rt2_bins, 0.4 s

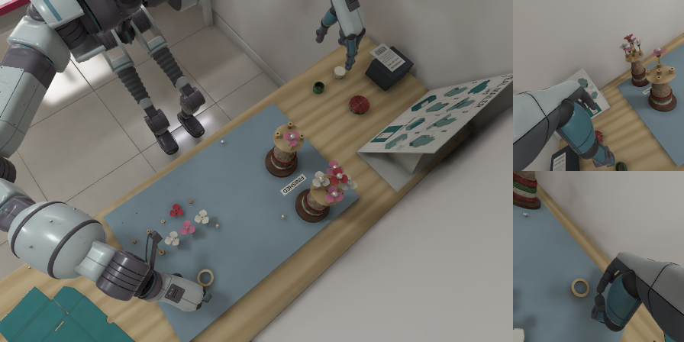R 937 -344 50, 0 -1 -100, 91 40 0, 0, tips 24 43 133, 28 70 136, 9 54 84. L 679 361 293, 0 0 -100, -100 0 0, 68, tips 22 2 154, 21 -118 155, 9 -54 92. Base. Camera 1005 -210 949, -25 24 -94, 62 79 4

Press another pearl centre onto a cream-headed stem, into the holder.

0 73 139 174 129 128 140 255 128 128 128 128 128 128 128 128 128 128 128 128 128 128 128 109 128 128 128 128 128 128 128 128 128 128 128 128
